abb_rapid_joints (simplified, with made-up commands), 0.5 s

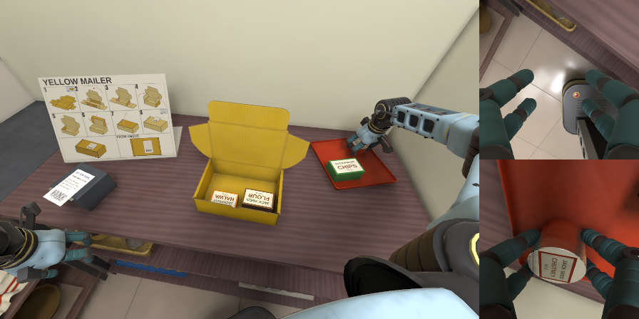R joints 89 81 -115 59 -84 51 77, 439 -691 34, 23 -21 -95, 15 97 -18, 41, tips 19 -27 131, 19 30 131, -19 29 131, -19 -30 131. L joints 72 73 -81 130 -109 81 -32, 410 248 100, 21 0 -98, -1 -100 0, 53, tips 19 35 131, 19 -34 131, -19 -34 131, -19 34 131. Torso joints 676. Base. Camera 125 -35 575, 61 -28 -74, -42 -91 0
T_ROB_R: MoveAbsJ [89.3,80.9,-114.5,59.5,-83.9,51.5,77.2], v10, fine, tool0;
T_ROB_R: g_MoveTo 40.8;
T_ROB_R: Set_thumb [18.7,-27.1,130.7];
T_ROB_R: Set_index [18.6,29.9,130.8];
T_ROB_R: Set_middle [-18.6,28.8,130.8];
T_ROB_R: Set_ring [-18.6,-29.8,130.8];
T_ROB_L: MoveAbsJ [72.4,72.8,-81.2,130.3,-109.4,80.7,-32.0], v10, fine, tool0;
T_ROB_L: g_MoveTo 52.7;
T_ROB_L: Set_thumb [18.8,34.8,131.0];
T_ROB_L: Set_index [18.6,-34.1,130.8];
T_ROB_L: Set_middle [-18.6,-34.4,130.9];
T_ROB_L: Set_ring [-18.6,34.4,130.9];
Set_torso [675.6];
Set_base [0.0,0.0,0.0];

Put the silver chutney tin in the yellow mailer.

T_ROB_R: MoveAbsJ [100.5,91.5,-105.2,79.6,-99.0,69.8,87.2], v200, fine, tool0;
T_ROB_R: g_MoveTo 25.9;
T_ROB_R: Set_thumb [18.5,-19.4,129.2];
T_ROB_R: Set_index [18.6,16.9,128.2];
T_ROB_R: Set_middle [-18.6,15.8,128.0];
T_ROB_R: Set_ring [-18.6,-16.7,128.0];
T_ROB_L: g_MoveTo 53.1;
T_ROB_L: Set_thumb [18.8,35.0,131.0];
T_ROB_L: Set_index [18.6,-34.4,130.8];
T_ROB_L: Set_middle [-18.6,-34.8,130.9];
T_ROB_L: Set_ring [-18.6,34.8,130.9];
Set_base [0.1,0.0,0.0];
